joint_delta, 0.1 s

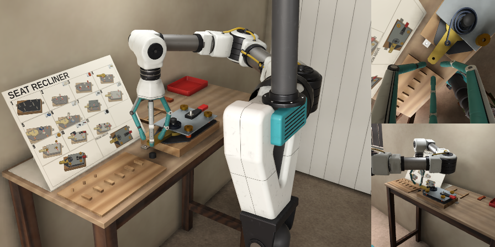R joints 96 44 -82 110 -87 98 56, 466 -116 70, 0 0 -100, -99 -17 0, 44, tips 0 -28 200, 25 15 199, -24 14 199. Torso joints 278. Base. Camera -307 791 708, 52 -73 -44, -81 -58 1

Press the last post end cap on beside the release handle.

R497501498501497498500500t500500500i500500500m500500500 B500500500
